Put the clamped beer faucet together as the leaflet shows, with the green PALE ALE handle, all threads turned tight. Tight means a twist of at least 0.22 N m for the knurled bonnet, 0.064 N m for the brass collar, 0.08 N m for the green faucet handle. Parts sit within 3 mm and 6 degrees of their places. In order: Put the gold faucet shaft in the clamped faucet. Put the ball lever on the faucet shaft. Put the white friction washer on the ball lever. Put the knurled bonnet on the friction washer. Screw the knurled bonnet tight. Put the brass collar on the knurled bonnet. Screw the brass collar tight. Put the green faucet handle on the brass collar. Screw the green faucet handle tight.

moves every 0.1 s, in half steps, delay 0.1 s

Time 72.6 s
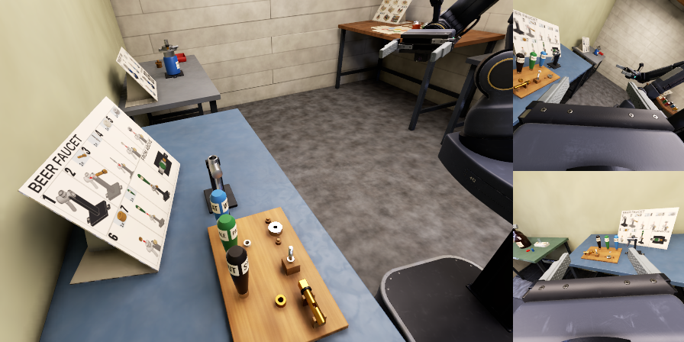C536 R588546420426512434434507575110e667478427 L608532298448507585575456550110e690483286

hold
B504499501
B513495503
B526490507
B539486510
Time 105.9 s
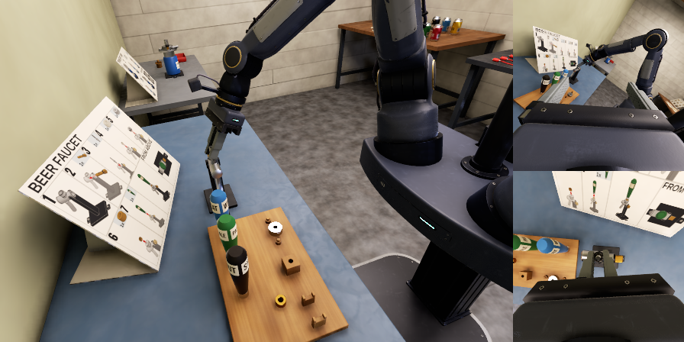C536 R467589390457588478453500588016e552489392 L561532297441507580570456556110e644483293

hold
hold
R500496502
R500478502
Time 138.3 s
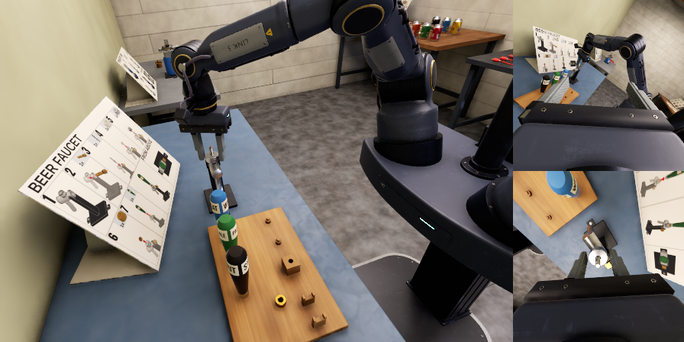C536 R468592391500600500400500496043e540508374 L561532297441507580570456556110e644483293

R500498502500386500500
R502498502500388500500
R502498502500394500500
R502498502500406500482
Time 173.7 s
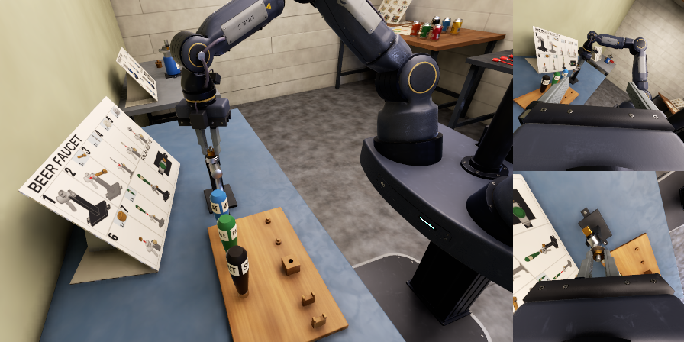C536 R468587391500600500596500474020e530501429 L561532297441507580570456556110e644483293

hold
R502500502500492500500
R502498502500460500500
R502498502500426500500
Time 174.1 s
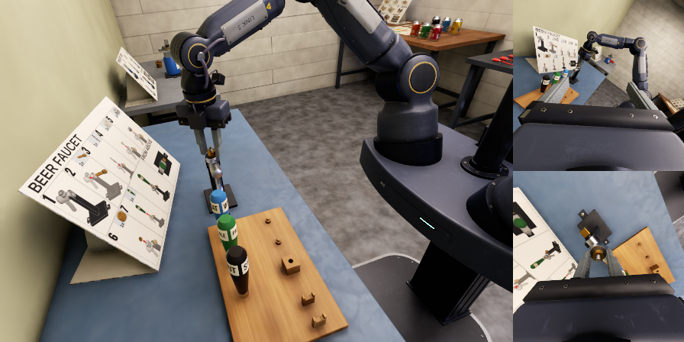C536 R468588390500600500597500475029e530501429 L561532297441507580570456556110e644483293

R502498502500402500500
R502498500500390500500
R502500500500386500500
R502500502500384500500
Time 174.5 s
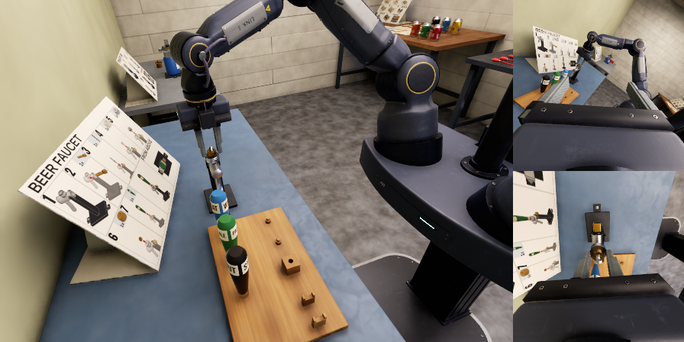C536 R468587390500600500589500545029e529503432 L561532297441507580570456556110e644483293

R502498502500384500500
R500498500500386500500
R500498500500386500500
R502500500498386500500
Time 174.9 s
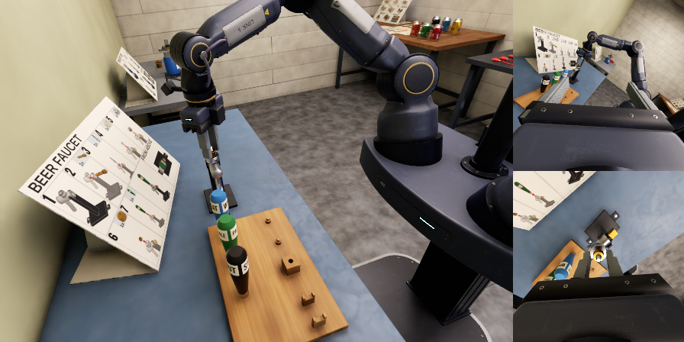C536 R468587390500600501526500597029e527506436 L561532297441507580570456556110e644483293

R502498502498388500500
R502498502500384500500
R502498500500386500500
R502500500500384500500
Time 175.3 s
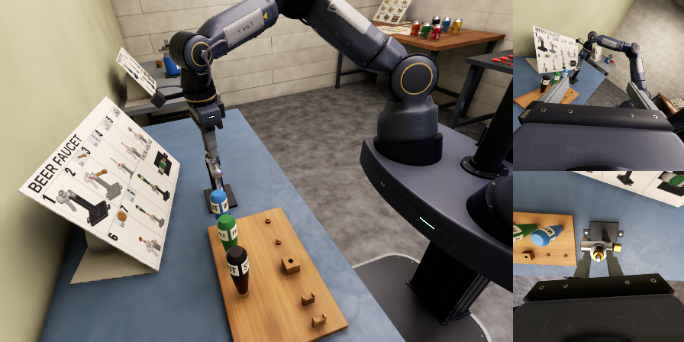C536 R468587390500600500438500579029e525511441 L561532297441507580570456556110e644483293

R502500502500384500500
R502500500500384500500
R502498500500384500500
R502498500498386500500
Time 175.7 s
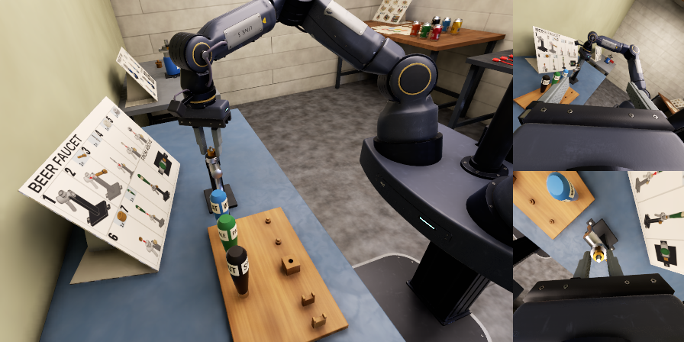C536 R468587390500600500400500506029e523515444 L561532297441507580570456556110e644483293

R502500502500388500500
R502500502500384500500e489528513
R502498500500386500500
R502498500500386500500
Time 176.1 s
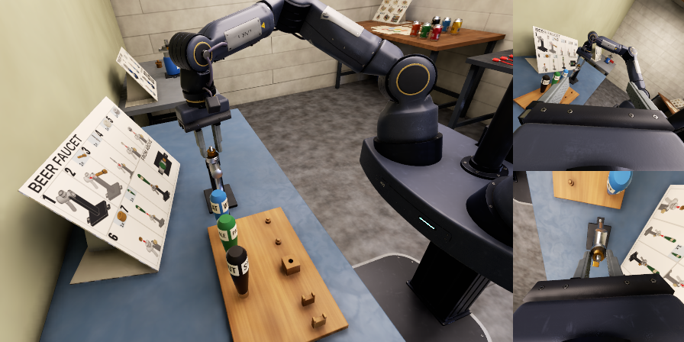C536 R468588390500600500428500431029e521520447 L561532297441507580570456556110e644484293

R502498500500394500500
R502500502500408500482
R502500502500442500500
R502498500500474500500
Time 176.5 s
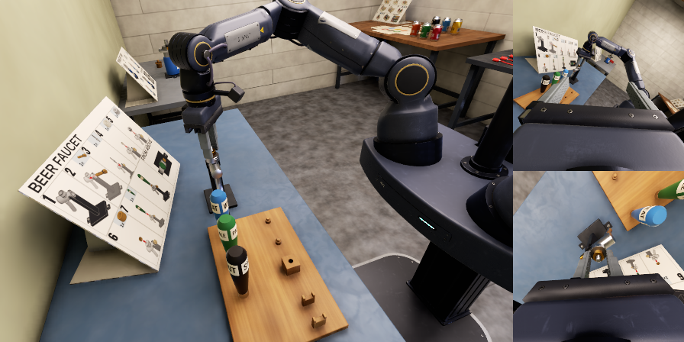C536 R468587390500600500480500402029e520523448 L561532297441507580570456556110e644484293

hold
R502498500500508500500
R502500500500540500500
R502500500500576500500
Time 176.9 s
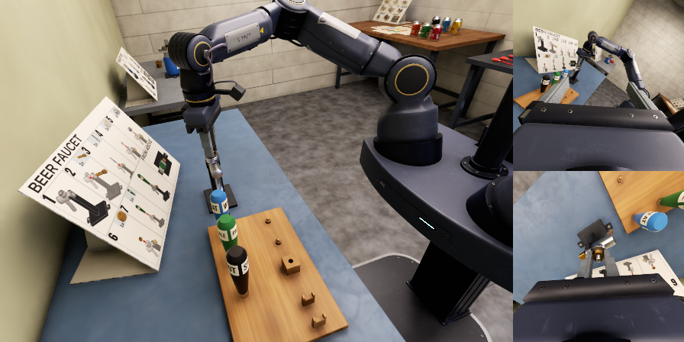C536 R468587390500600500475500403020e520523448 L561532297441507580570456556110e644484293

R502500500500600500500
R502500500500610500500
R502500500500614500500
R502500500500614500500
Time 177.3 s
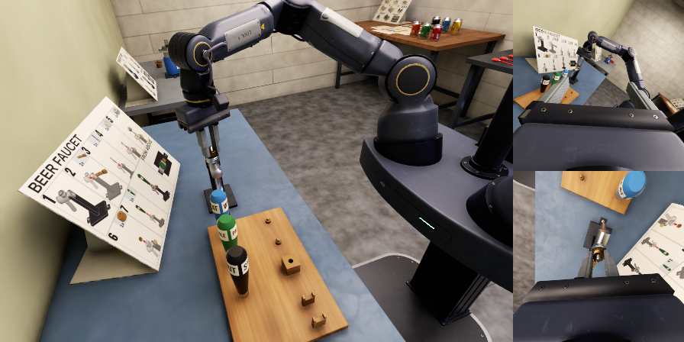C536 R468587390500600500421500439020e521520447 L561532297441507580570456556110e644484293

R502500500500616500500
R502500500500612500500
R502500500500614500500
R502500500500616500500
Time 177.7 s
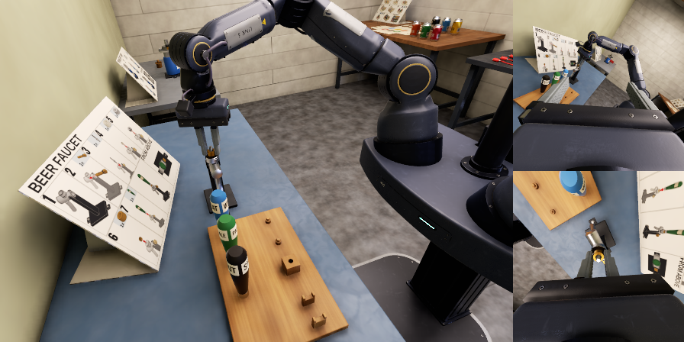C536 R468587390500600500404500528020e524514444 L561532297441507580570456556110e644483293

R502500500500614500500
R502500500500616500500
R502500500500614500500
R502500500500614500500
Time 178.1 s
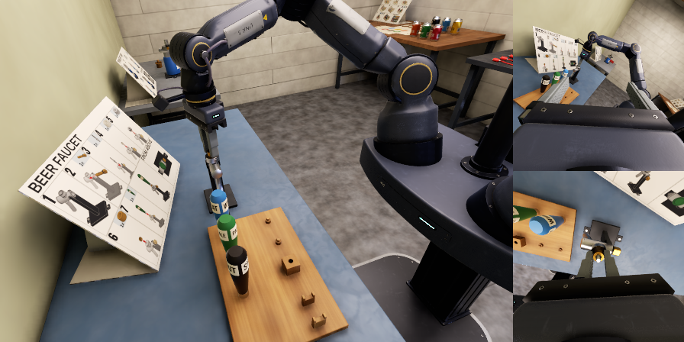C536 R468588390500600500456500590020e525510440 L561532297441507580570456556110e644484293

R502500500500616500500
R502500500500614500500
R502500500500616500500
R502500500500614500500
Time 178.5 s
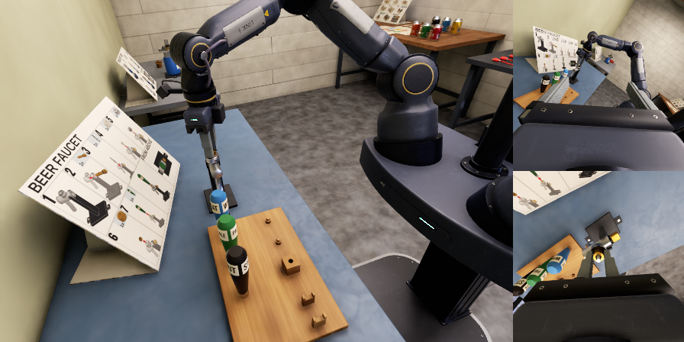C536 R468588390500600500538500593020e527507437 L561532297441507580570456556110e644484293

R502500500500612500500
R502500500500614500500
R502500500500606500500
R502500500500596500500
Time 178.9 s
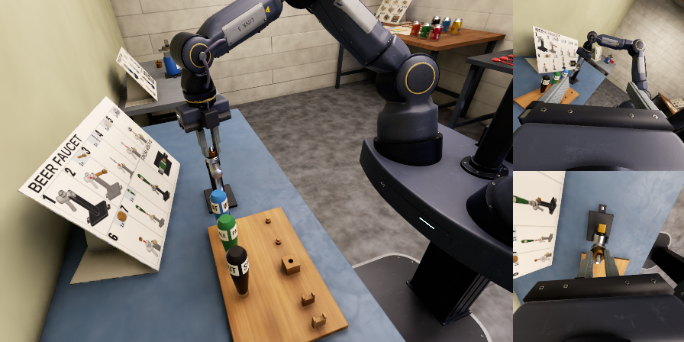C536 R468588391500600500593500537020e529504433 L561532297441507580570456556110e644484293

R502500500500584500500
R502500502500572500500
R502498502500562500500
R502498502500548500500
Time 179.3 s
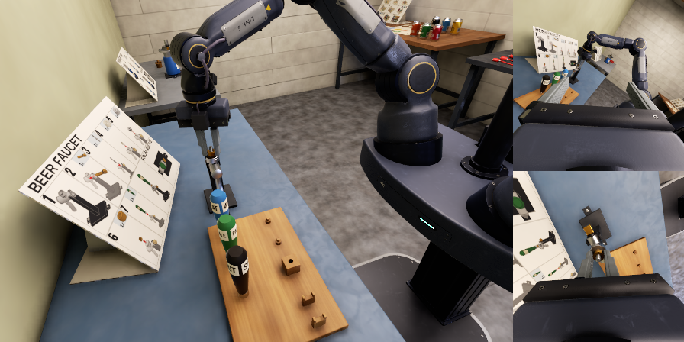C536 R468588390500600500599500489020e530502430 L561532297440507580570456556110e644484293

R502498500500530500500
hold
hold
hold
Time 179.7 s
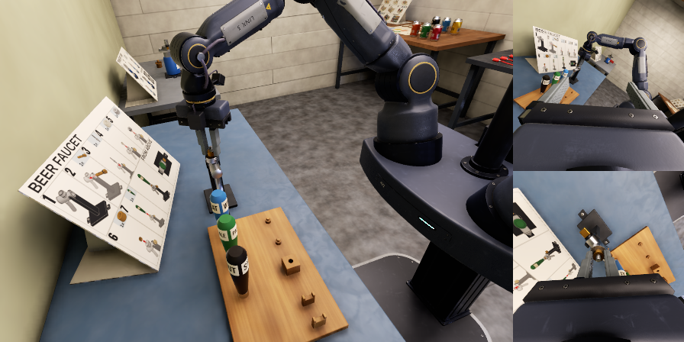C536 R468588390500600500596500471020e530501429 L561532297441507580570456556110e645484293

R502498502500500500511
hold
hold
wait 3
R502488500500494500500
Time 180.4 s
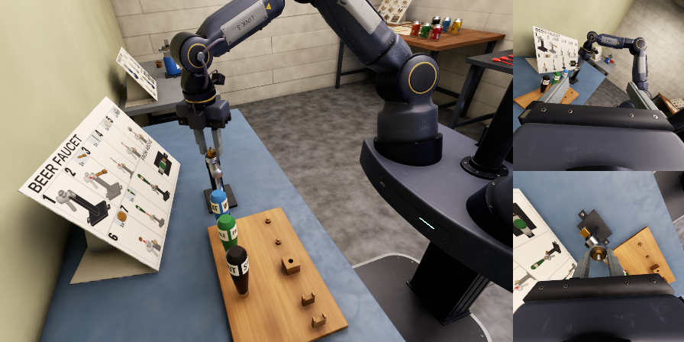C536 R468588390500600500596500471031e530501429 L561532297441507580570456556110e644484293

R502470500500482500500
R505454488500466500521
R511452465500446500500
R517466437500434500500
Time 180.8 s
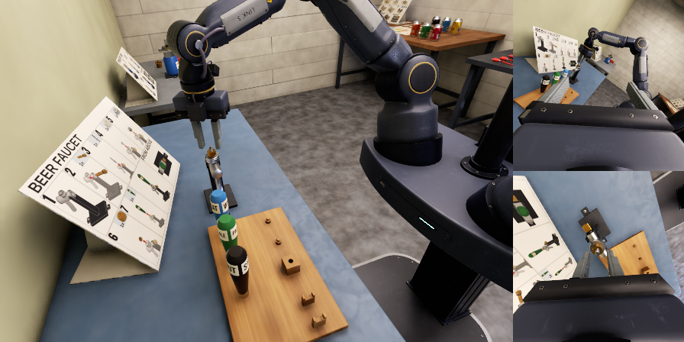C536 R468581389500600500599500489031e531500430 L561532297441507580570456556110e644484293

R521494413500434500500
R524514400500436500500
R527520396500436500500
R529520394498434500500
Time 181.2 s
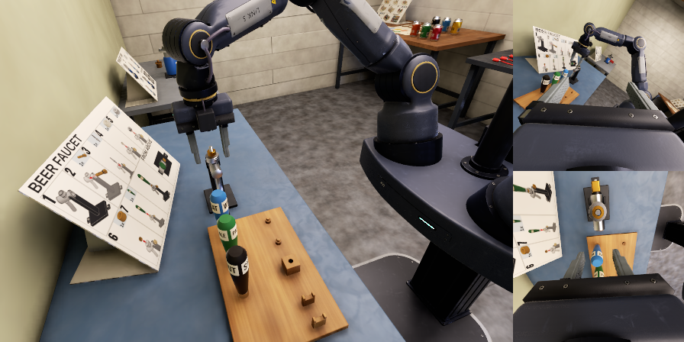C536 R473581367500600501591500542052e527503421 L560532297440507580570456556110e644484293

R527518398498436500500
R524518400500438500500
R524520404500440500500
R520522425498450502500
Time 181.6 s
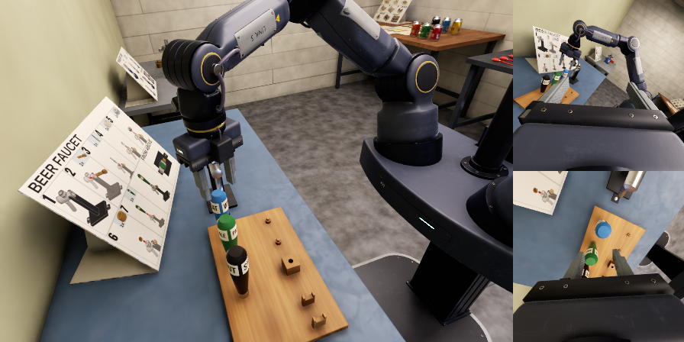C536 R478584348500600501567499574052e524508411 L561532297440507580570456556110e645484293

R513528461498462502500
R505524488498478500500
R500514500500490500500
R500502502
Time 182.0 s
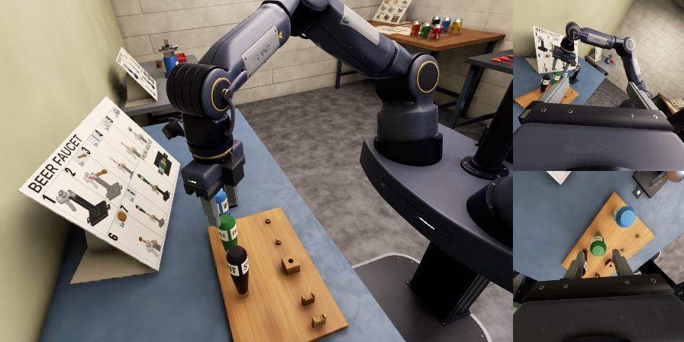C536 R480590340500600500547500588052e521513405 L561532297440507580570456556110e645484293

hold
hold
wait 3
R502498504
hold
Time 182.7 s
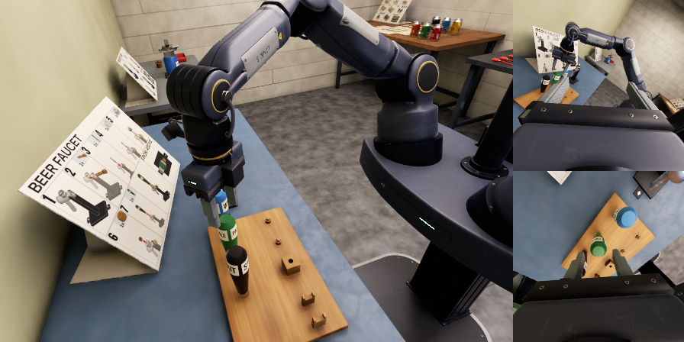C536 R480590340500600500547500588052e521513405 L561532297441507580570456556110e645484293

hold
hold
R500514502
R500530502
R502544504
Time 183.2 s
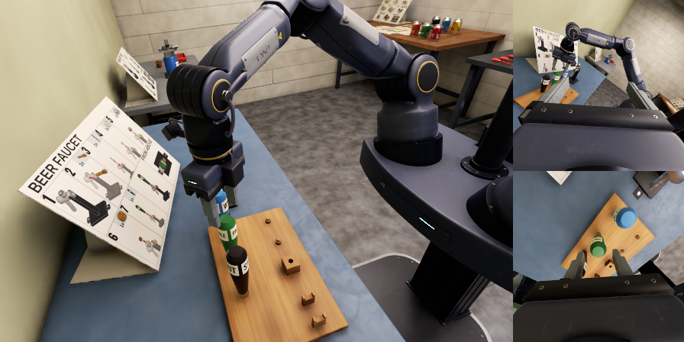C536 R480592341500600501547500588052e520514405 L561532297441507580570456556110e645484293

R502548502
R502546502
R502540502
R502530502
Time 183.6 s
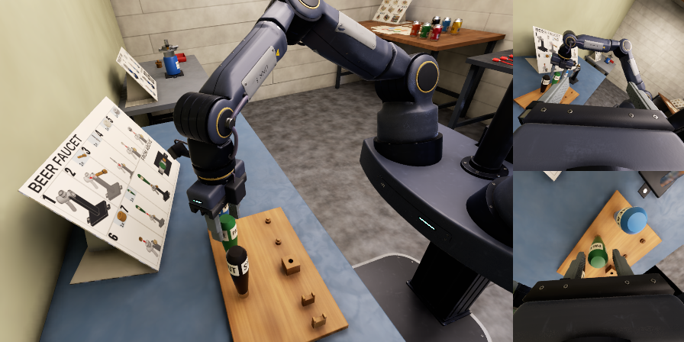C536 R480602341500600500547500588052e518518404 L561532297441507580570456556110e645484293

R502520502
hold
hold
R502498502498500500460
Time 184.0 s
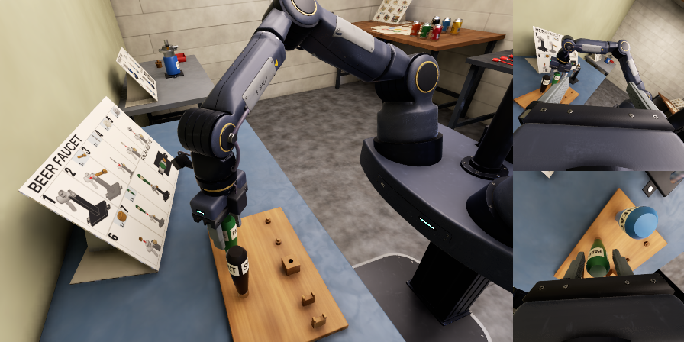C536 R480606341500600500547500588052e518519404 L561532297441507580570456556110e645484293

R502500502498500500460
R500500502500500500460
hold
R502498500500500500460
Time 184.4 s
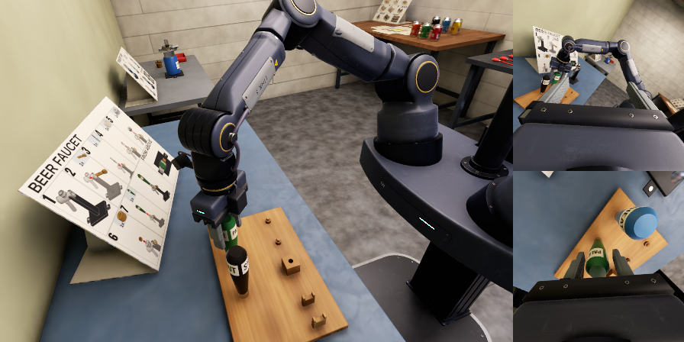C536 R480606341500600500547500588043e517520404 L561532297441507580570456556110e645484293

R502498502500500500464
hold
R502498502
hold
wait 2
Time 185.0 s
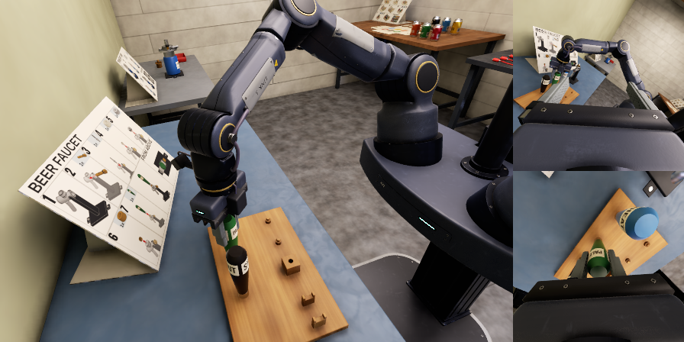C536 R480606341500600500547500588035e517519404 L561532297441507580570456556110e645484293

hold
R502476502
R502452502
R502426502
R502414502
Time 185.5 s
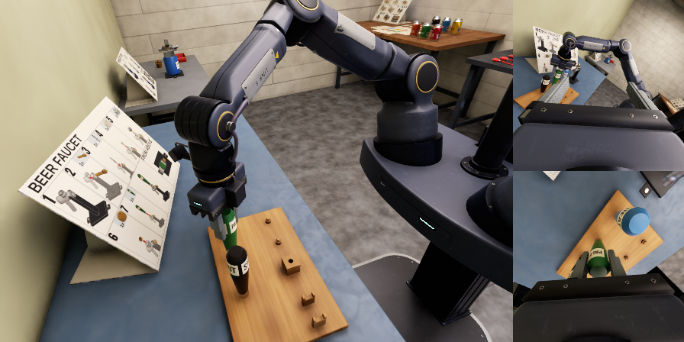C536 R480600341500600500547500588035e518517404 L561532297441507580570456556110e645484293

R500404502
R501404508
R498410522
R495414540
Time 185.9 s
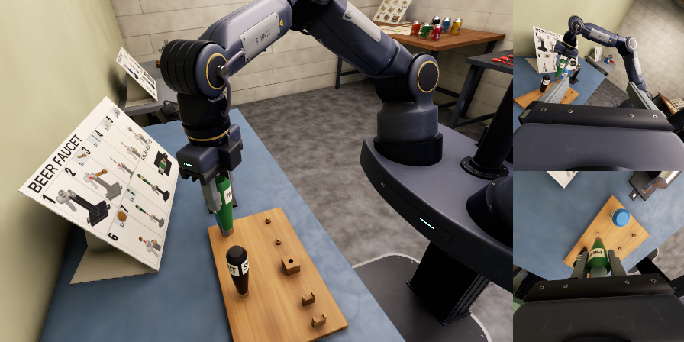C536 R479578342500600500547500588035e524509407 L561532297441507580570456556110e645484293

R491428565
R485440587
R482452601
R483460605500498500500
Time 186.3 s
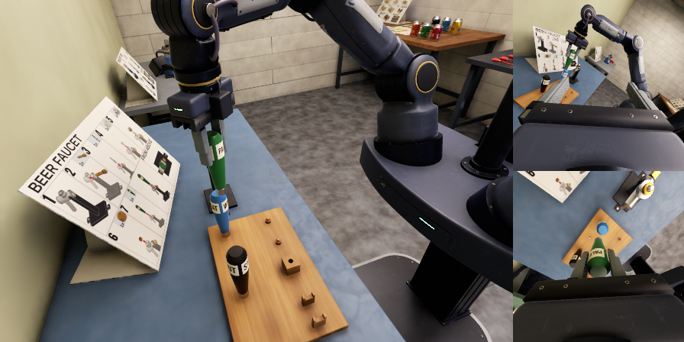C536 R477566356500600500547500588035e527504415 L561532297441507580570456556110e644484293

R483462609
R483462609
R481466603
R484474595
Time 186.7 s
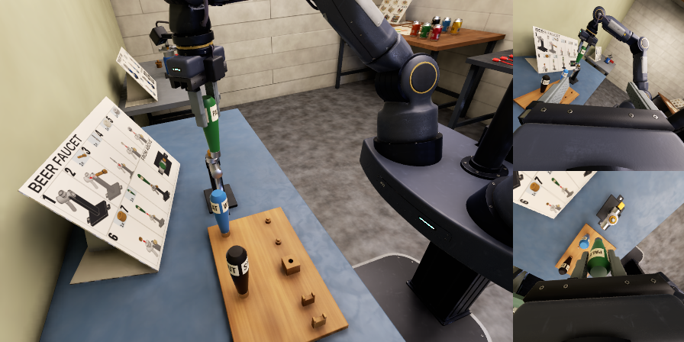C536 R472557381500600500546500589035e533499431 L561532297441507580570456556110e644484293

R491500559
R498522528
R501520506
R502506502
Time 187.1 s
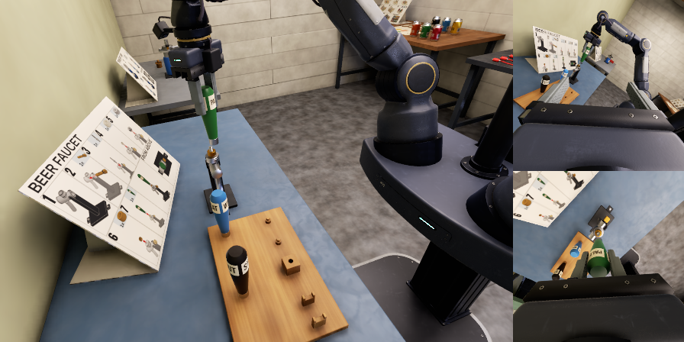C536 R471559389500600500546500589035e534499435 L561532297441507580570456556110e644484293

hold
R502498500
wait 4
R502498500
hold
R502498500
R502498500
hold
R500498502
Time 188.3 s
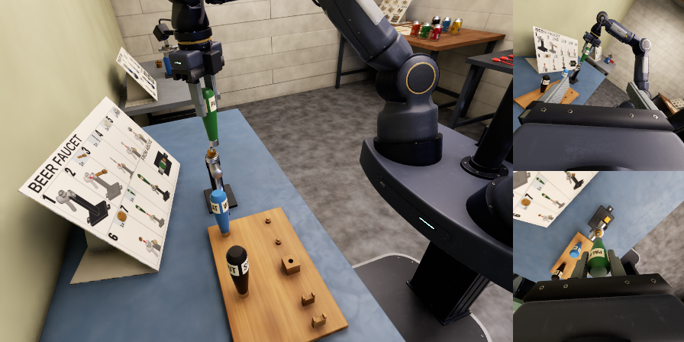C536 R471559389500600500546500589035e534499435 L561532297441507580570456556110e644484293

R491502507
R485506513
R487510511
R494512505
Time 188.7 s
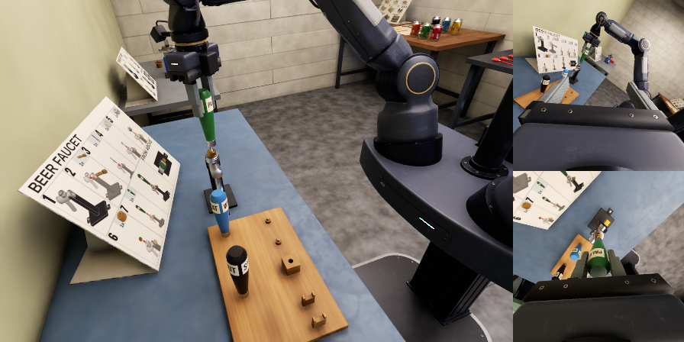C536 R468561390500600500546500589035e533500435 L561532297440507580570456556110e644484293

R498514502
R500514502
R502508500
hold
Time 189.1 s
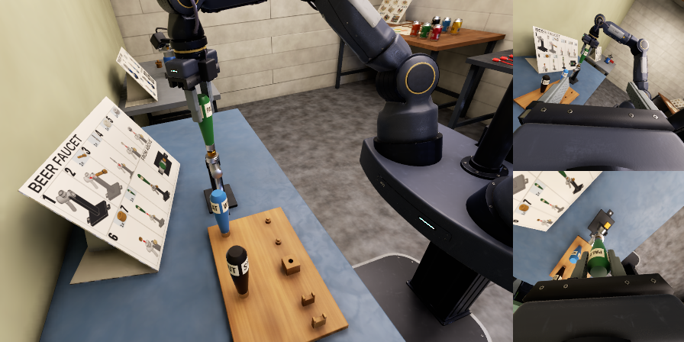C536 R467563391500600500546500589035e532501435 L561532297441507580570456556110e644484293

hold
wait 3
R502500500500508500500
R502500500500546500500
R502500500500586500500
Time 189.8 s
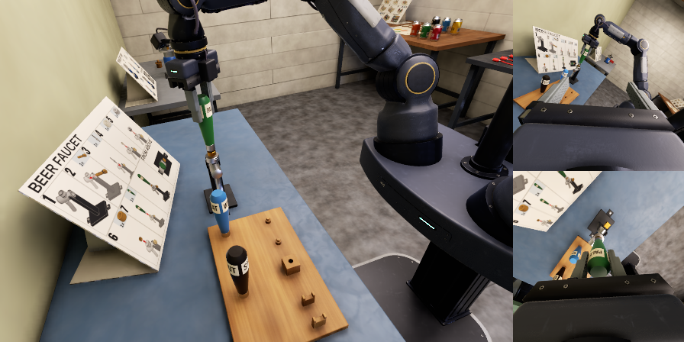C536 R467563391500600500548500588035e532501435 L561532297441507580570456556110e644483293

R502500500500608500500
R502500500500614500500
R502500500500614500500
R500500498500614500500
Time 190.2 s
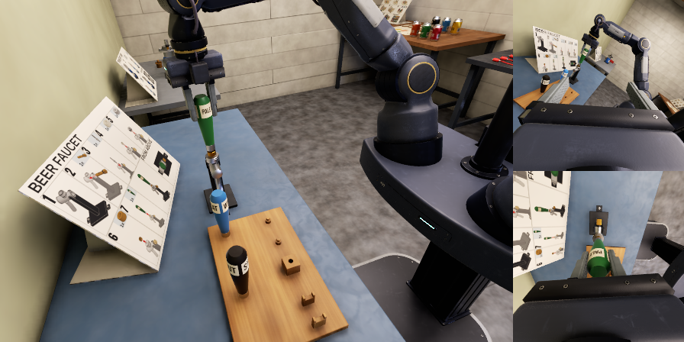C536 R468563391500600500594500535035e533499432 L561532297441507580570456556110e644483293

R500500498500614500500
R500500498500606500510
R500500500500572500509
R500500500500530500500
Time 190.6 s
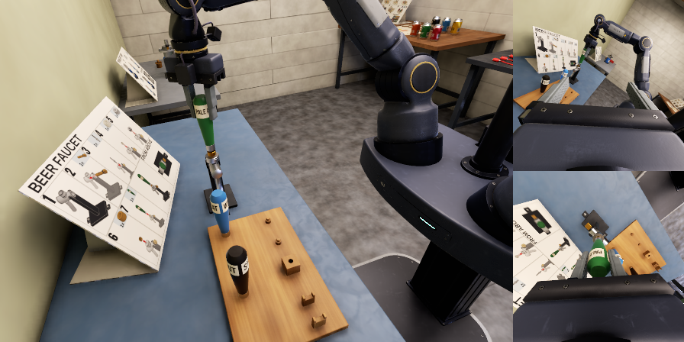C536 R468563391500600500590500456035e535496429 L561532297441507580570456556110e644483293

hold
R500498502500494500500
R502498502500464500500
R504498502500434500500
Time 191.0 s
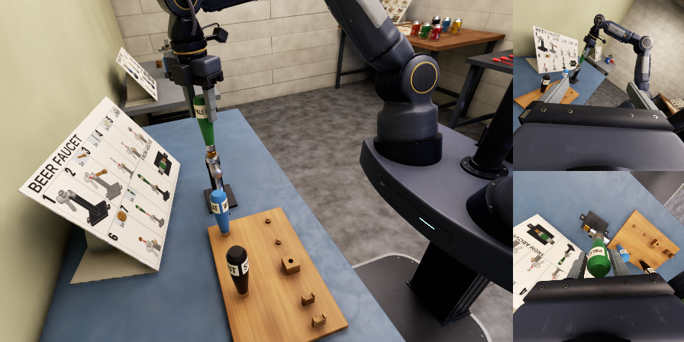C536 R467564390500600500584500446044e535496429 L560532297441507580570456556110e644484293

R502498502500408500500
R502498502500394500500
R502500502498388500500
R502500500498388500500
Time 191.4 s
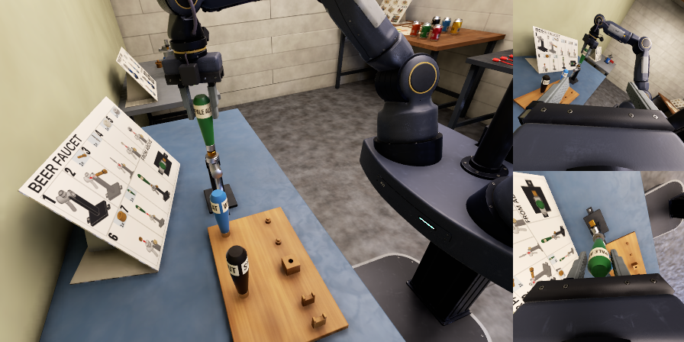C536 R467564390500600500599500514044e534498432 L561532297440507580570456556110e644484293

R502498500500386500500
R502498500500384500500
R502498502500384502500
R502500502500384502500
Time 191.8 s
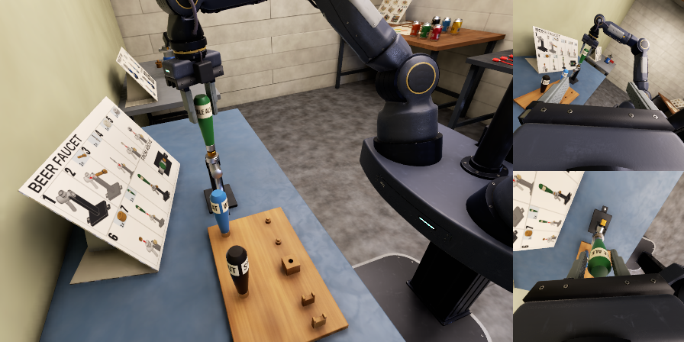C536 R467564390501600500556499583044e532501435 L561532297441507580570456556110e644484293

R502498500500386500500
R502498500500388500500
R502500502500386500500
R502500502500386500500
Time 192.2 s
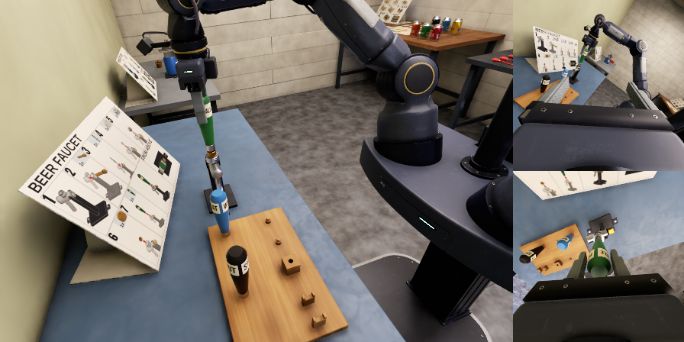C536 R467563390500600500486500599044e530503437 L561532297441507580570456556110e644484293

R502498500500384500500
R502498500500386500500
R502500500500386500500
R502500502500386500500
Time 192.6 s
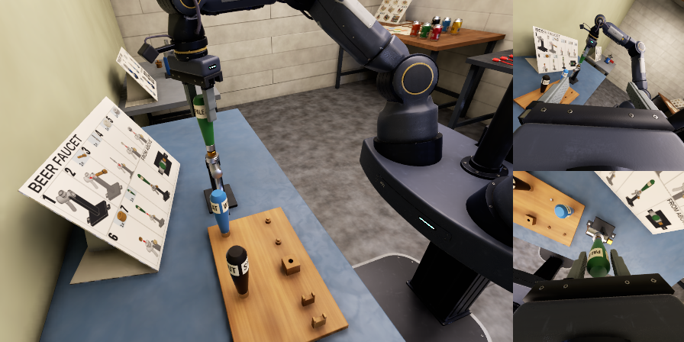C536 R467564390500600501412499547044e528507440 L561532297441507580570456556110e644484293

R502498502500388500500
R502498500500388500500
R502498500500388498500
R502500502500390500500
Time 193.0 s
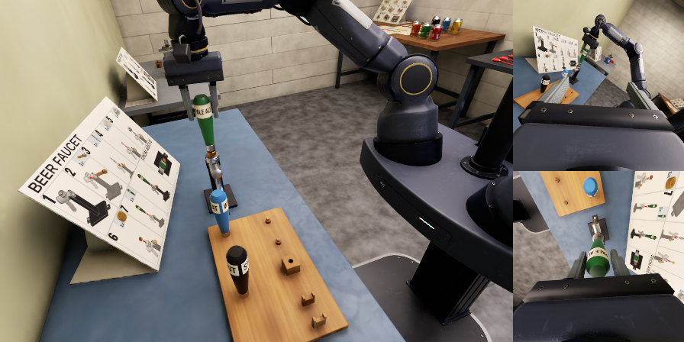C536 R467564390499600500406499467044e526510442 L561532297441507580570456556110e644484293

R502500500500398500500
R502498500500416500486
R502498500500446500500
R502498502500476500500
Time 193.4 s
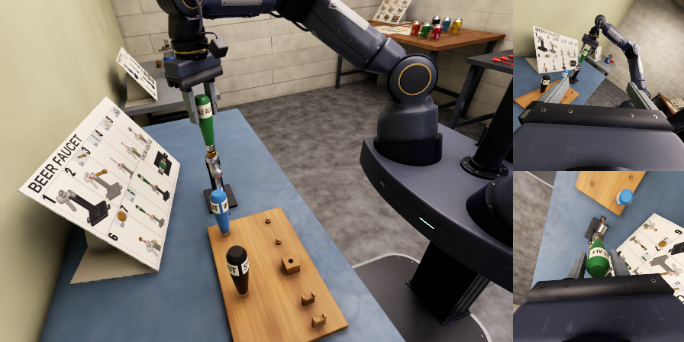C536 R467564390500600500443500418044e525512443 L561532297441507580570456556110e644484293

hold
R502498500500508500500
R502500500500538500500
R502500500500570500500
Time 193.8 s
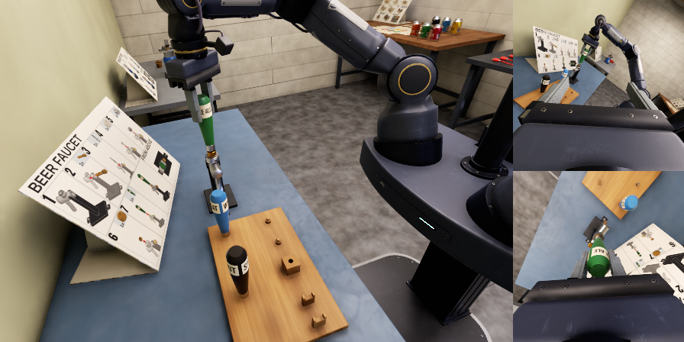C536 R467563391500600500450500413036e525513444 L561532297441507580570456556110e644484293

R502500500500594500493
R502500500500608500500
R502500500500612500504
R502500500500612500500
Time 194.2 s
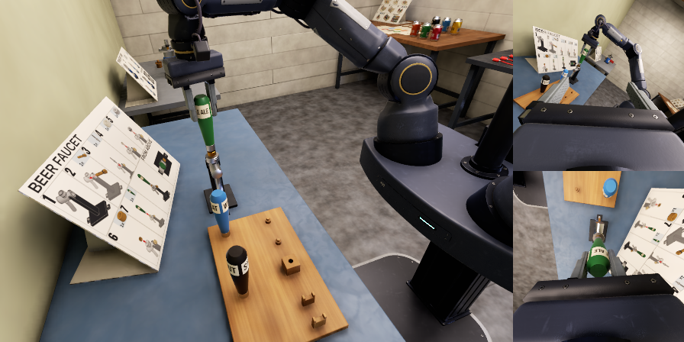C536 R467563391500600500409500459035e526510442 L561532297441507580570456556110e644483293

R500500498500614500500
R500500498500614500500
R500500500500616500500
R500500500500616500500
